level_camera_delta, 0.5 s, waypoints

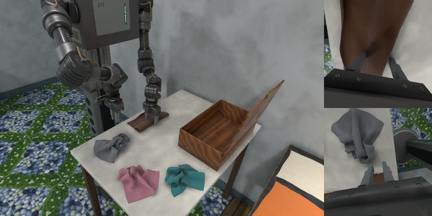R -226 699 895, 0 100 0, -72 1 69, 25. L -35 805 1021, 0 100 0, 73 0 -68, 67. Base. Camera 822, 2 57 82, 100 -4 0

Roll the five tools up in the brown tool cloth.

L501500499500500500497 B500500500
